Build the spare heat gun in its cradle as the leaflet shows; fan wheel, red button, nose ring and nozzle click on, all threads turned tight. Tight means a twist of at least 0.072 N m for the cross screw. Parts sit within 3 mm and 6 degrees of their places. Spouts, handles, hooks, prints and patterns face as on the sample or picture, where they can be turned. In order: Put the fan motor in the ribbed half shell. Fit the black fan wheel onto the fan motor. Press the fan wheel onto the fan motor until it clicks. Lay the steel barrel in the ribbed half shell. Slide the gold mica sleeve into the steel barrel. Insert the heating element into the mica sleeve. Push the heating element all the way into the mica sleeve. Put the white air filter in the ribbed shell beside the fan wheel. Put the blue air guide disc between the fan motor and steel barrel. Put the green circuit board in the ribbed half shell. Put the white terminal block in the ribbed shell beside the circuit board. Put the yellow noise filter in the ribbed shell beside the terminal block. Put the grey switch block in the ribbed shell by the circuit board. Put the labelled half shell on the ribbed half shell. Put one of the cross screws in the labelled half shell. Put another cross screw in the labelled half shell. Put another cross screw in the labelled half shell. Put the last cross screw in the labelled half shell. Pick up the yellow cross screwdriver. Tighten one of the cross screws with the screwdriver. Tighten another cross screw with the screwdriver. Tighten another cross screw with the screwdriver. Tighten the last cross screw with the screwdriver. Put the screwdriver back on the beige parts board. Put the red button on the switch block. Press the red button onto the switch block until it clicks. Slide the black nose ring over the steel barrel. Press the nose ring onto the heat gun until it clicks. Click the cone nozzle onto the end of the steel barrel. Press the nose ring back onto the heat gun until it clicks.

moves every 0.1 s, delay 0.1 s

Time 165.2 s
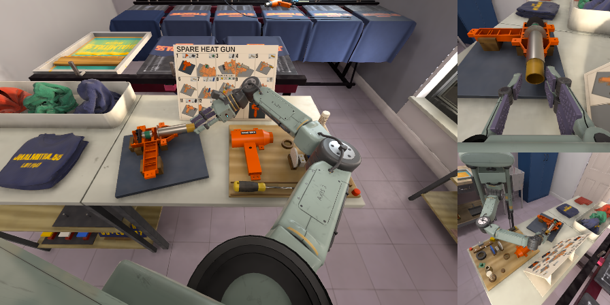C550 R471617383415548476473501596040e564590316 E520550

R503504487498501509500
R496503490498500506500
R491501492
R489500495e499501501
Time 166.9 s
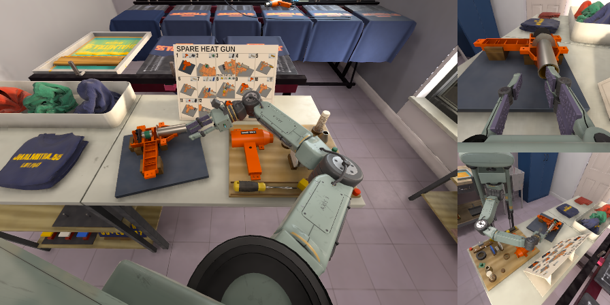C550 R467619375409534476475500597040e567598311 E520550

R516492504
R519488504501500498508
R530485504503498492500
R543485504506497486500
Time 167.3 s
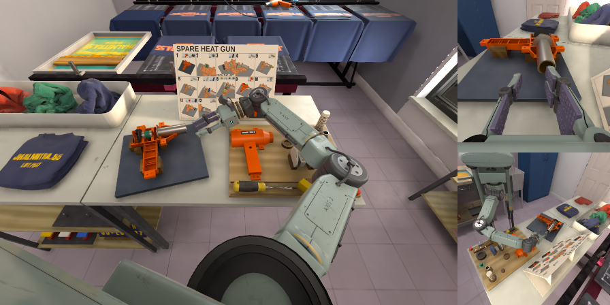C550 R475616377409535476475500597040e569596310 E520550

R555487505509496481500
R562490506511495478500e510455494
R565492506511495477500e508455492
R567492506511495476500e506458491
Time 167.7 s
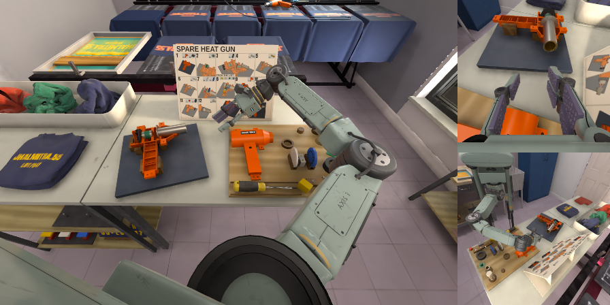C550 R497610379423560478469495595048e574579308 E520550

R567492506511495476500e504462491
R566492506510495477500e503466489
R565493506510494477500e502469488
R566492506511495476500
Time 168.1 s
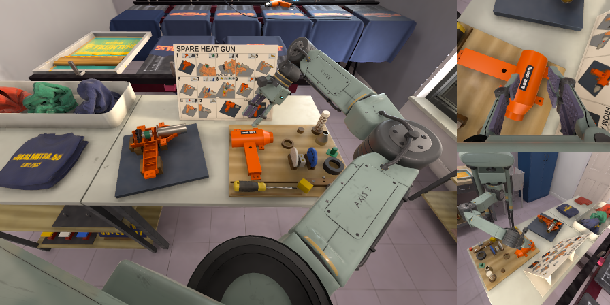C550 R526606382450586485460492591048e576563303 E520550

R567492507511495476500
R567492507511495476500
R566492507511495476500
R565491506511495477500
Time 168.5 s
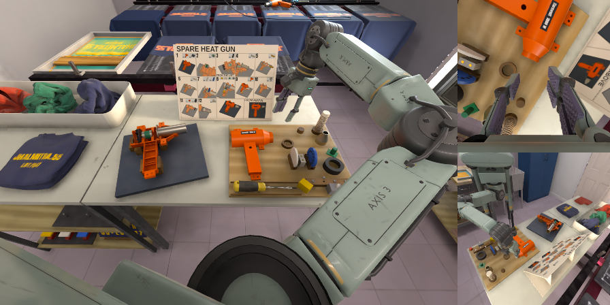C550 R555602384484599498451494587048e578552297 E520550

R560492506510495479500
R555493506509495481500
R545494505508496484500e508501487
R534495504507497487500e508504489
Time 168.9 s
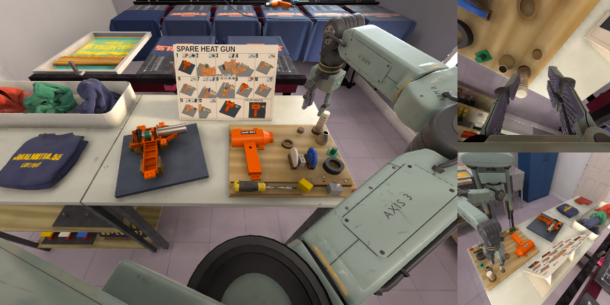C550 R582599387514598512444498582048e580546289 E520550

R522498503504498491500
R514499502502499494500
R506500501
hold
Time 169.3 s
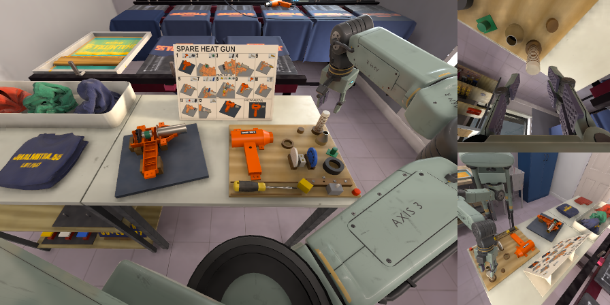C550 R592597388527595519441500581048e582547286 E520550

hold
hold
R499507501501500500500
R499515501
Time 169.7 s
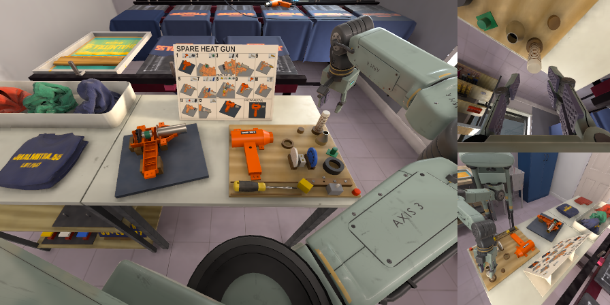C550 R593597388528594520441501581048e582547286 E520550

R500521500501500501500
R500522500
R500516500
R500509500
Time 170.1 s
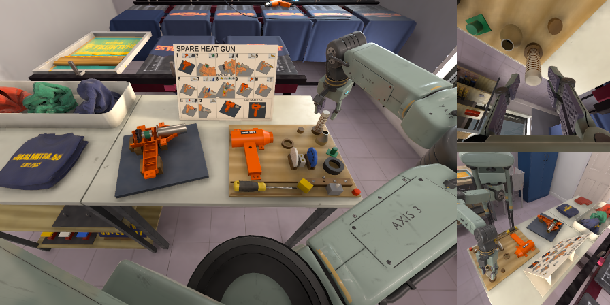C550 R593606388527594521441499581048e584550285 E520550

R500504500
hold
R500500500
R500499500500500500475
hold
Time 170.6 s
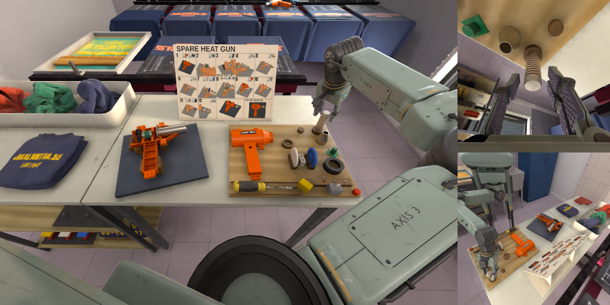C550 R593607388527594521441499581048e584551285 E520550

R500500500
hold
hold
hold
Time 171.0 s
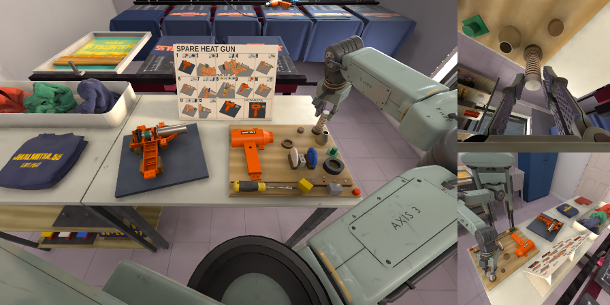C550 R593607388527594521441499581028e584551285 E520550

hold
R500500500500500500494
hold
hold
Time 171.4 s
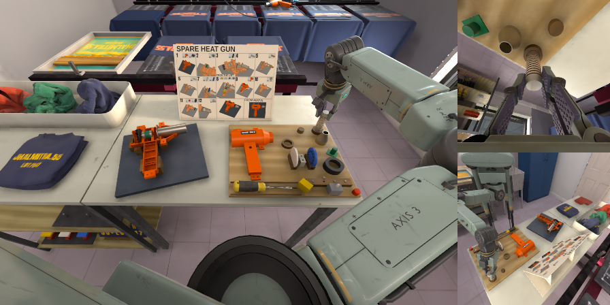C550 R593607388527594521441499581027e584551285 E520550

hold
hold
R500497500
R500493500
R500487500
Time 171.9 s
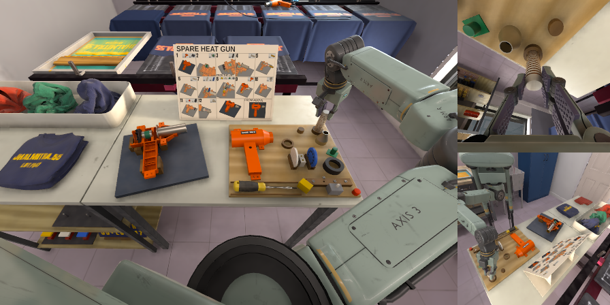C550 R593607388527594521441499581027e584551285 E520550

R499481500
R493478500500495502500
R485478500500489504500
R473482500500480508500
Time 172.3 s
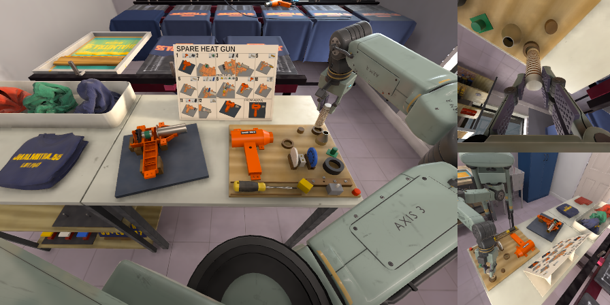C550 R591598388524594522437498577027e583548285 E520550

R460485500500472513500
R448489500498468516500
R441492500495467517500
R435494500491470517500
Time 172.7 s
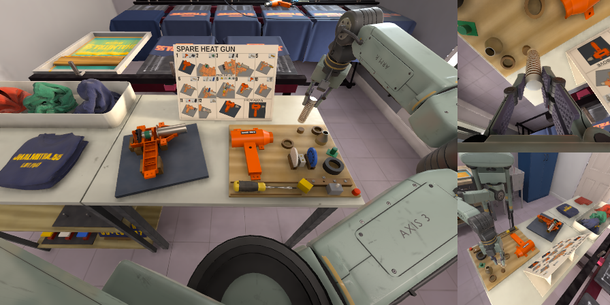C550 R572592388495597525412484545027e585550284 E520550

R435496500487476515500
R432498499481483514500
R431501499476492513500
R432503499472501512500
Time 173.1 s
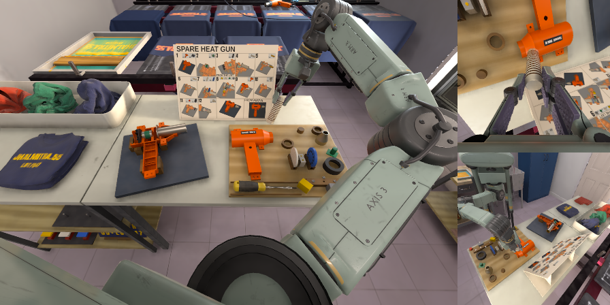C550 R543591388468595497407470522027e576555300 E520550

R434504498470509512500
R438507498469516513500
R443508499469521513500
R448509500470526513500
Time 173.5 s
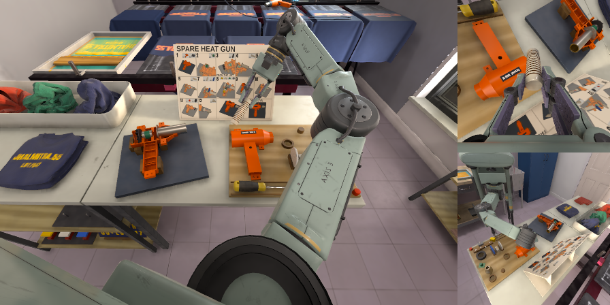C550 R515593387447577464420469551027e558562320 E520550

R452510500471528514500e507531498
R459512501475527513500
R467516501479525511500
R474521501483521510500
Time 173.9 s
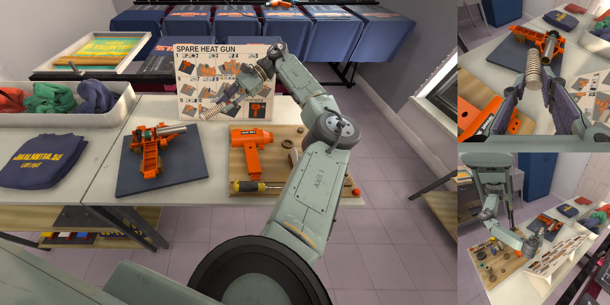C550 R495598387421549464452486586027e558575322 E520550

R480525501487517508500
R486528501492512505500
R492528501495507503500
R497526501498504501500
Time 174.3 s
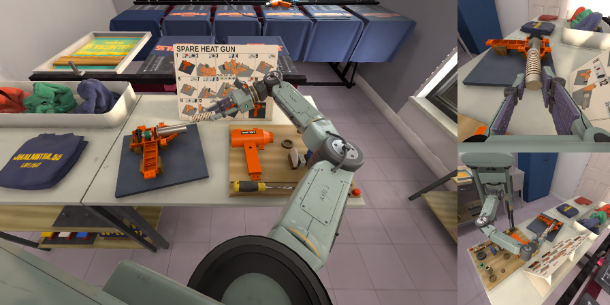C550 R486609388410534475473498596027e565588316 E520550

R500522500
R501514500
R501508500
R500504500
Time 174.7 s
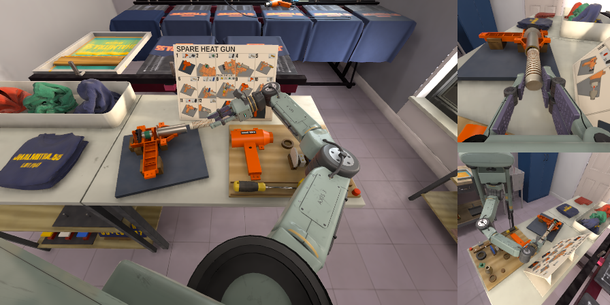C550 R486617388409534477475499597027e565594315 E520550

hold
hold
R499500499
R498500498
R496501497499501500500
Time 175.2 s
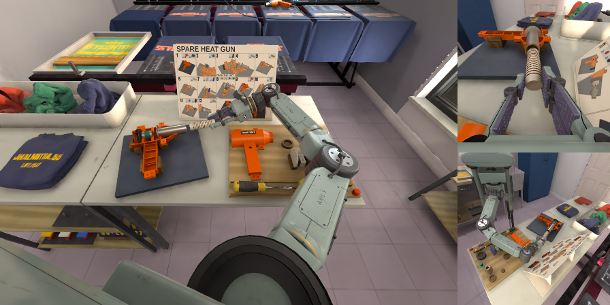C550 R486618388409534477475499597027e565594315 E520550

R494501496
R494500497
R494500497
R494500498e501498499
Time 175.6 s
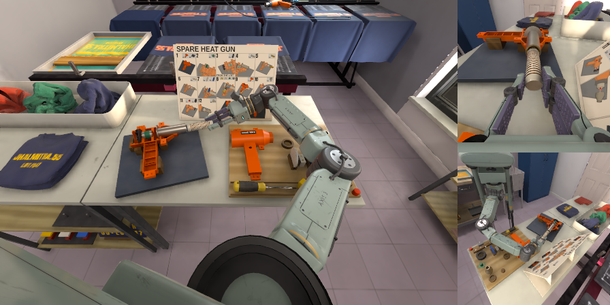C550 R484618386409534477476500597027e565595314 E520550

R494500498e501498499
R496499499e500499500
R497499499
R498500500
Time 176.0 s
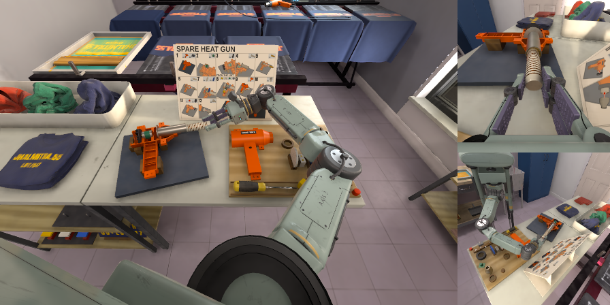C550 R481618386409534477476500597027e566594314 E520550

hold
hold
hold
R498500499
R495500498
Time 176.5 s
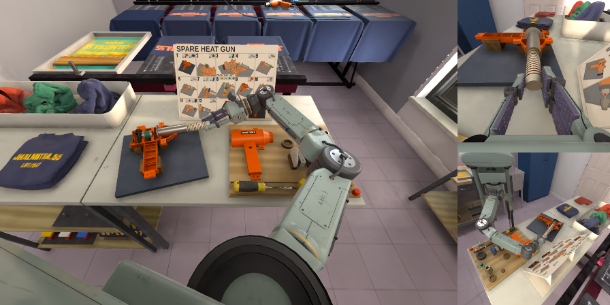C550 R481619386409534477476500597027e566594314 E520550

R491500497
R486499497
R481499495
R479500494
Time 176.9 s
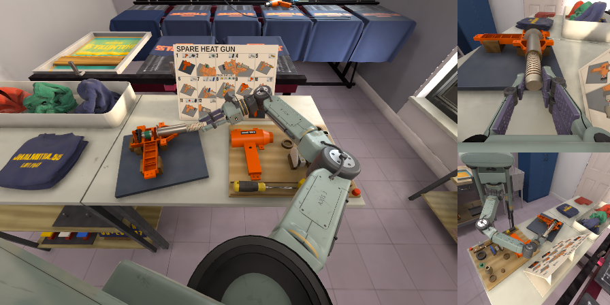C550 R477618385409534477476500597027e565595314 E520550

R480500494
R482500495
R486500496
R491499498
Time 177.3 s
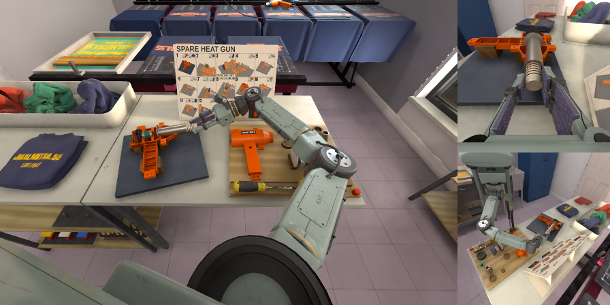C550 R468619382409534477476500597027e564595315 E520550

hold
R499500500
hold
hold
R500500500500500500510
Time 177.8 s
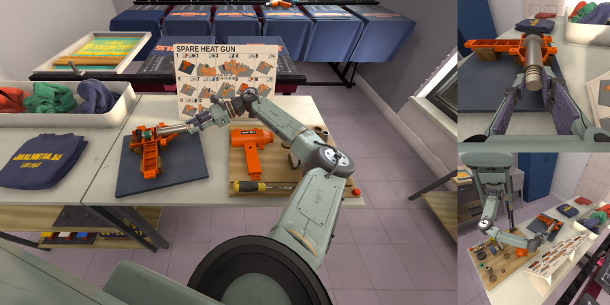C550 R466619382409534477476500597027e563596315 E520550

R500500500500500500508
hold
hold
hold
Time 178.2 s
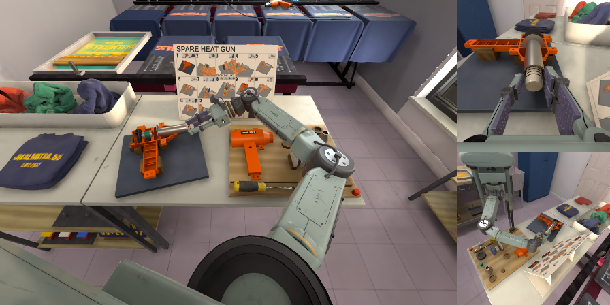C550 R466619382409534477476500597035e563596315 E520550

hold
R504500501
R508500502
R514500503
R518501501e505498497
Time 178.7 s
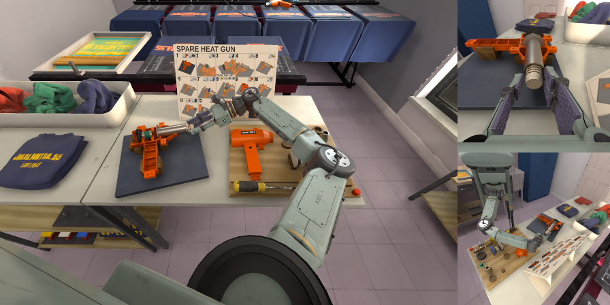C550 R467619382409534477476500597035e564596315 E520550

R517503496e508498494
R513505491500499500500
R504505488
R497505489500499500500
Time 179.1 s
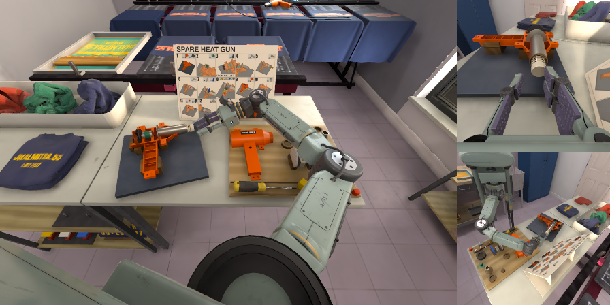C550 R474620381409534477475500597035e567596312 E520550

R492503492
R489501495
R488500497
R489500497
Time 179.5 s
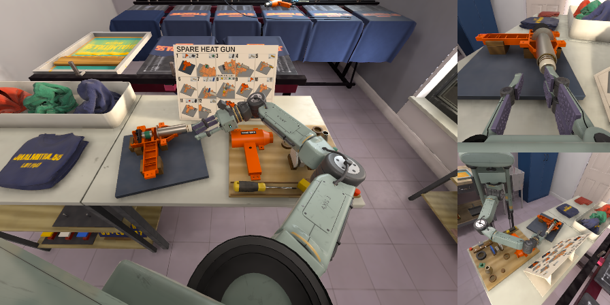C550 R471621377409534476475500597035e568597311 E520550

R492500498
R493500498
R495500499
R497500499
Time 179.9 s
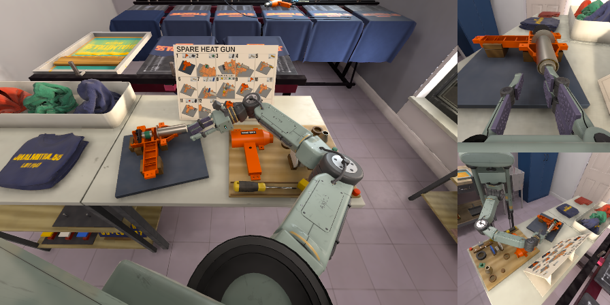C550 R467621376409534476475500597035e567597311 E520550

hold
hold
hold
R502499501
R505499502
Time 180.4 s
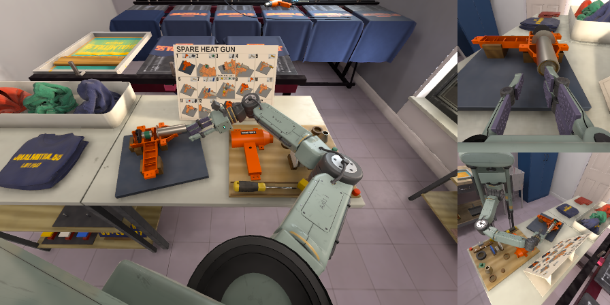C550 R467621376409534476475500597035e567597311 E520550

R510498503
R514496504
R516491504
R515486503499500499493
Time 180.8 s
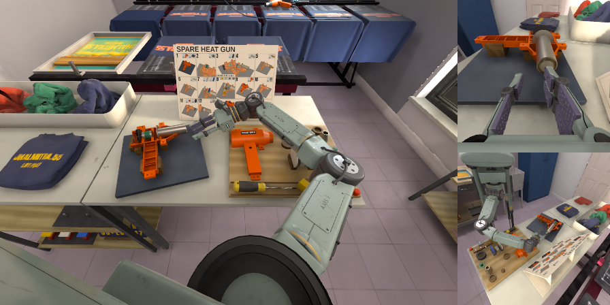C550 R471620377409534476475500597035e568597311 E520550

R516480500496502496500
R520477495493506491500e517470489
R532482489488512484500e527454477
R544489484483518477500
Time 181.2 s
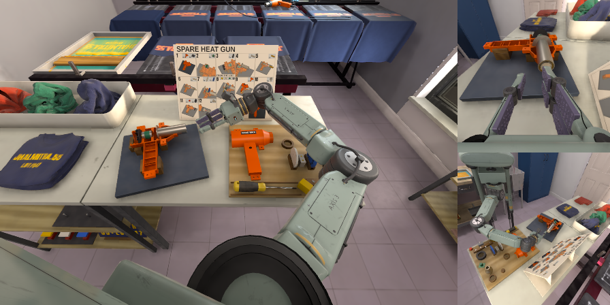C550 R478612377410539478479507598028e572589308 E520550

R553494480480522474500
R555497479479524473500
R557499479480526473500
R557498479481527473500
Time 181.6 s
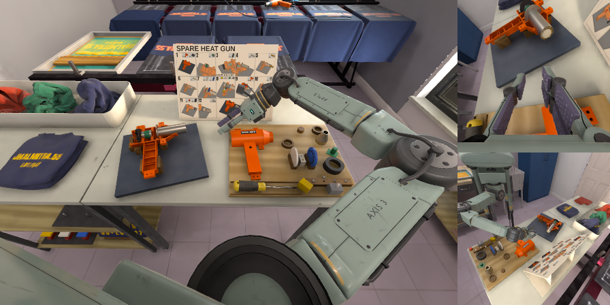C550 R499608369425565490518535592028e583562293 E520550

R557498479483529474500e503459464
R558498479486530474500e507479466
R557498479488530475500e507488468
R557497479490532475500e505491471
